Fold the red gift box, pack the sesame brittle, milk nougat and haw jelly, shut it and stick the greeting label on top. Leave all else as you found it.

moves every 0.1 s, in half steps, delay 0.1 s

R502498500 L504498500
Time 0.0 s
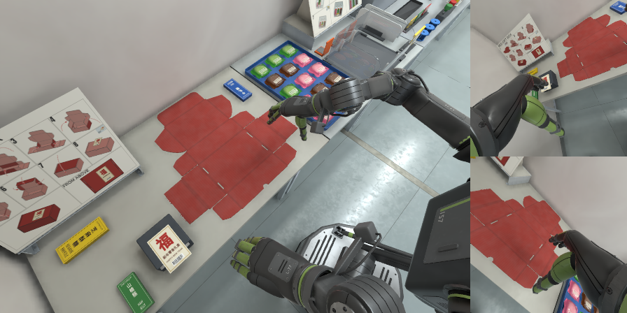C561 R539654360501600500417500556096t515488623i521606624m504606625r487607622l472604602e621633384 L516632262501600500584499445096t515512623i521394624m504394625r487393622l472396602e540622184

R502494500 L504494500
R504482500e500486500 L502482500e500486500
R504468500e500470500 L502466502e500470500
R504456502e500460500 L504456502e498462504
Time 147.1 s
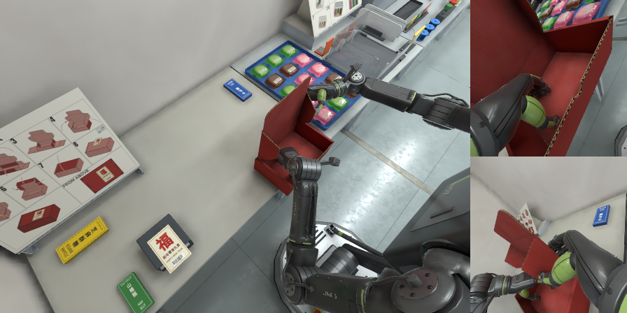C561 R558664387449517416415500552048t513513624i521577625m504576625r488573622l473576609e665652374 L546701350500600500521499402056t515489624i521417625m504417625r487417622l473415609e542675254

R488496491500504500500t502507500i500495500r500499500l500496500 Lm499491503
R486496491500506500500t502507500i500496500m500497500r500499500l500497500
R486498491500506498500i500496500m500497500 Lt502499501
R486498493500506500500t501506499i500495499m500497500r500499500l500497500
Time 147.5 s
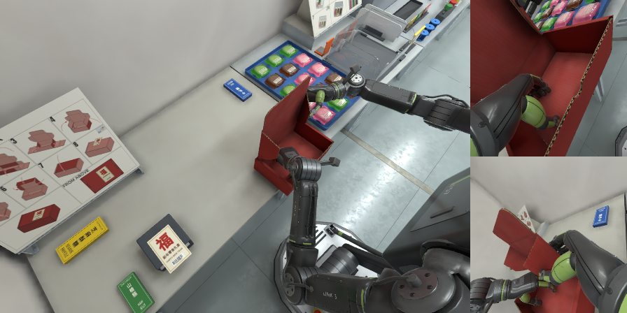C561 R555664385445517418417500555039t514519624i521573625m504573625r488572622l473571610e666653373 L546701350500600500521500402056t515489624i521417625m504418625r487417622l473415609e542675254

R486496495500506500500t501505499i500495499m500496499l500497500
R486496493500506500500t501505500m500497500r500499500l500497500 Lt502500500
R486498493500508500500i500497500
R486500493500510500500t502504500i500497500m500498500r500499500l500498500 L498524492m499490502
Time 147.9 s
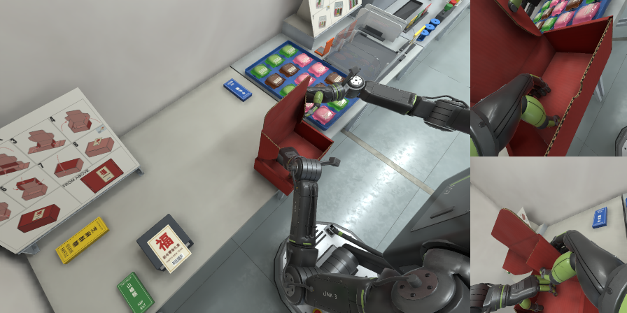C561 R553663384442517421419500559031t514523624i521568625m504569625r488571622l472568610e666653373 L546701350500600500521500402056t515489625i521417625m504418626r487417622l473415609e542675254

R486502493500512498500t502505499i500497500m500497500l500497500 Lt502500500
R486500493500512498500t502506499i500496500m500497500r500499500
R490500498500508500500t501507499i500496500m500497500l500498500 Lt502501500
Rt501507499i500496499m500497500r500499500l500498500
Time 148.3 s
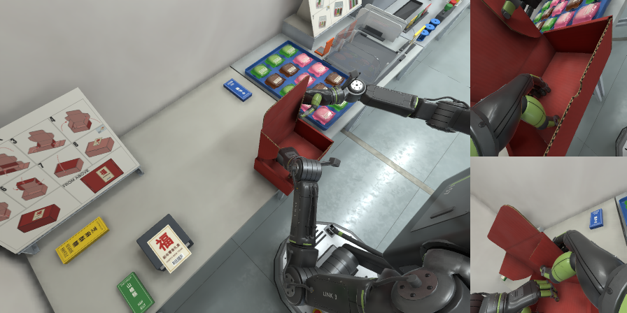C561 R550663383436518426424500565023t515527623i521565625m504565625r488570622l472565610e668653372 L546701350500600500521500402056t515488624i521417625m504417626r487417622l473415609e542675254

R496502500t501507499i500495499m500497500r500499500l500497500
R498504500t501508498i500494498m500496499r500498500 Lm499490501
R498504500t500508498i500494499l500498500 Lt502502500
Rt500509498i500493499m500496499r500498500l500498500 Lt502502501
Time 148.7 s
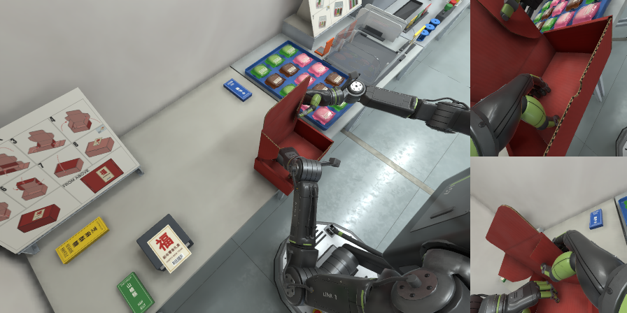C561 R550663383435517426425500566014t516532623i521561624m504562624r488568622l472562610e668654371 L546701349500600500521500402056t515488624i521417625m504417625r487417622l473415609e542675254

Rt500508498
Rt500508498i499493499m500496500r500498500l500498500 Lt502503501
Rt500509497i499492497m500496499r500498499l500497500 Lm499492502
Rt500511497i499491497m500495499r500498499l500497500
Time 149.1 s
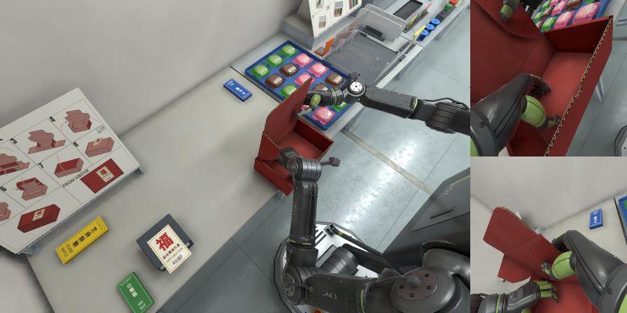C561 R550664383435517426425500566007t516536622i521558624m504559624r488566621l472559610e667654371 L546701349500600500521500402057t515488625i521417625m504415625r487417622l473415609e542675254

Rt501513496i500491497r500498500l500497500 Lt502504500m500493502
Rt501514495i500491497m500495498r500499500
Rt501516494i500489496m500494498l501498499 Lm500493502
Rt501517494m500493498r500498500l501497499
Rt501518493i499488496 Lm499493502
Rt501520492i498487495m501493497l500498500 Lt501504500m499494502
Rt502522492i498486495m501492497r500498500
Rt502523490m501491496l501498499 Lt501504501
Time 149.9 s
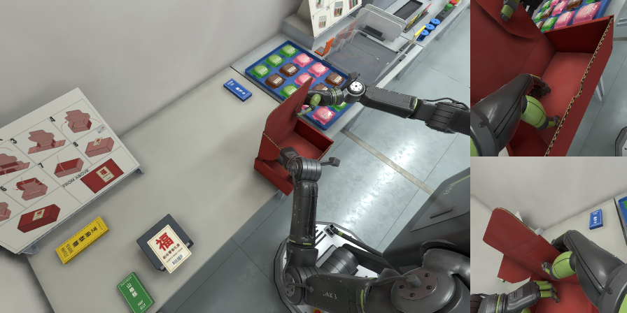C561 R550664384435517426425500566005t515536623i521556625m504557625r488562621l472556610e667654371 L546701350500600500521500402057t515489624i521417625m504416625r487417622l473415609e542675254

Rt502524490i500485494r500498499l501497499 L498522492
R492502502498502498500t502525489i500484493m500490496r500498499 L492520496
R484502507 L482516503
R471500515500502500500t502527487i498483492m500490495e474496509 L465516512498502500500t500503500
R459500522500504500500 L451514520498504500500
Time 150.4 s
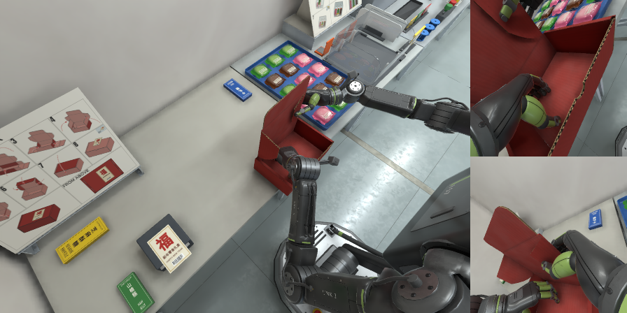C561 R549664385434517426425501567005t516536623i522556625m504556625r488559620l472555609e666654372 L545701350501600499521499402059t517492625i521417625m504418625r487417622l473415609e542674255

R453502528500504498500 L445514523
R455502528500504498500 L447514524498504500500t497497500
R465502520 L457514518t497496499m499491502
R477502513500502500500 L469514511t497495499
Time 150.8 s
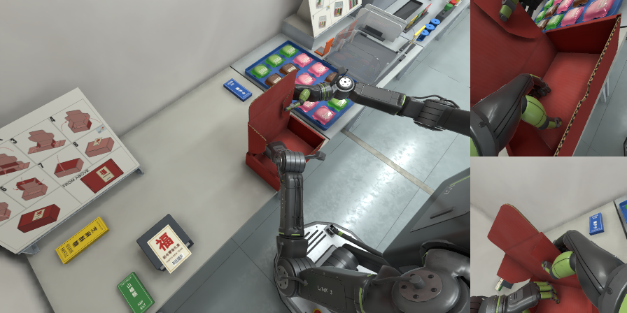C561 R540664390433517428427501568004t516537623i519556625m503556625r488559620l473554609e657653374 L536701356500600500518500402062t517494625i521417625m504418625r487417622l473415609e537672259

R488502505 L482514503t497494499
L490514500m499490502
R498502498502502498500t501526488i501481492m501490495r500499500 Lt498496500
hold
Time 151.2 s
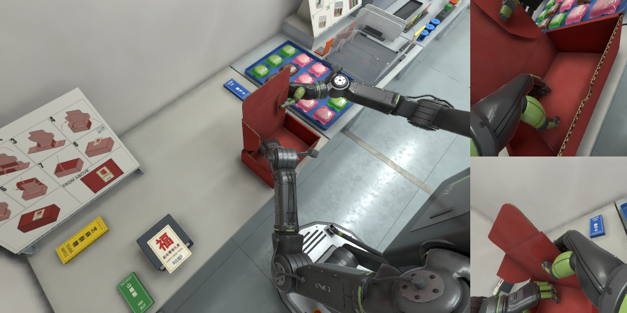C561 R537664392432517429428500569004t516537623i518557625m503556625r488559620l473554609e653653374 L532701358500600500517500402058t514490624i521417625m504417625r487417622l473415609e535670261

Lt499497500
R498500500500500500500 L498500500500500500500
Lm498491501
Rt500526488r500499500 Lt501500500
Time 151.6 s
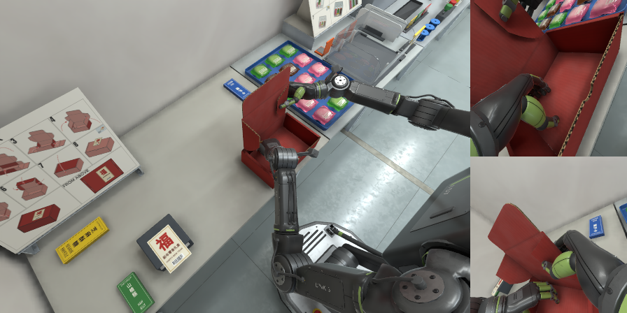C561 R537663393431517429428500570004t515537623i516556625m503555625r488558620l473554609e653653374 L532701358500600501517501402057t514488624i521417625m504414626r487417622l473415609e535670261

Lt501502500m499497500
Lt502502500m500499500
R500498498 L500498498500500500500m500501500
Lm501503500
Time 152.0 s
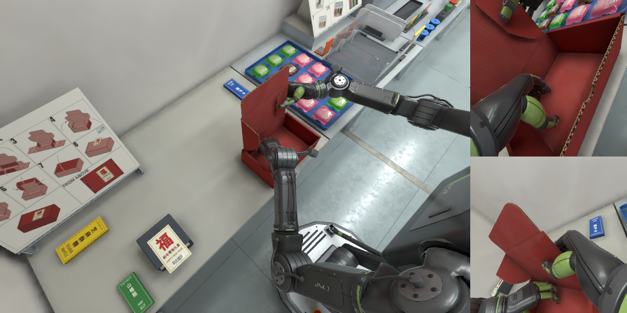C561 R537663393431517429428500570004t515537623i516557625m503555625r488557620l473554609e653653374 L532701359500600501517501402060t514489624i521417625m503410626r487417622l473415609e535670261

Lm501504500
Rt499526488i503480491r500499500 Lm501505499
Lm500505499
R500496498i501481491m502489494 Lt500500501
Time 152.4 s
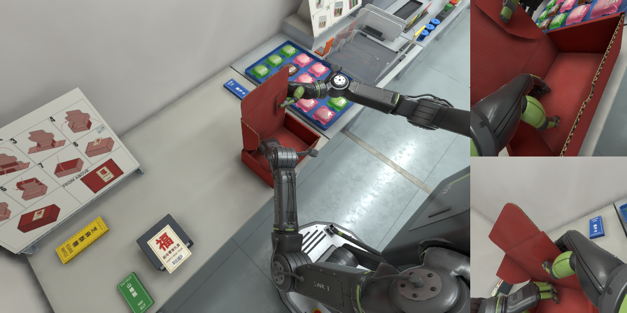C561 R537663393431517429428500570004t515537623i519557625m503556625r488557620l473554609e653653374 L532701359500600501517501402058t515489624i521417625m504414626r487417622l473415609e535670261

Ri495486494r500499500 Lm500501500
Ri492489495
Rt499526489i493490495m500492495 L500498498t500502500i500499500m500498500r500498500l500498500
Rt500511496i500494498m500496498l501499500
